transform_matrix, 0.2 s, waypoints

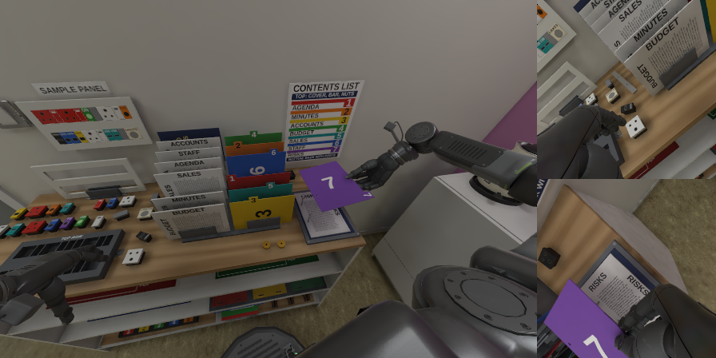R 371 -471 178, 24 93 -28, 7 -30 -95, 0, tips 16 41 124, 22 53 126, 5 50 124, -13 47 121, -27 49 109. L 359 267 144, 0 0 -100, -94 34 0, 96, tips 15 12 123, 21 -106 124, 4 -106 125, -13 -107 122, -28 -104 102. Base. Camera 75 -36 579, 67 -31 -67, -41 -91 1
right matrix: 0.969 0.066 0.237 0.371 -0.207 -0.301 0.931 -0.471 0.133 -0.951 -0.278 0.178; gripper: 0.000; thumb: 0.016 0.041 0.124; index: 0.022 0.053 0.126; middle: 0.005 0.050 0.124; ring: -0.013 0.047 0.121; little: -0.027 0.049 0.109
left matrix: -0.342 -0.940 0.001 0.359 -0.940 0.342 0.000 0.267 -0.001 -0.001 -1.000 0.144; gripper: 0.096; thumb: 0.015 0.012 0.123; index: 0.021 -0.106 0.124; middle: 0.004 -0.106 0.125; ring: -0.013 -0.107 0.122; little: -0.028 -0.104 0.102
base: 0.000 0.000 0.000

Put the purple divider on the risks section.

right matrix: 0.969 0.067 0.238 0.372 -0.208 -0.300 0.931 -0.470 0.133 -0.951 -0.277 0.175; thumb: 0.018 0.077 0.104; index: 0.018 0.027 0.113; middle: 0.005 0.043 0.121; ring: -0.011 0.042 0.119
left matrix: -0.341 -0.940 0.001 0.359 -0.940 0.341 0.000 0.267 0.000 -0.001 -1.000 0.144
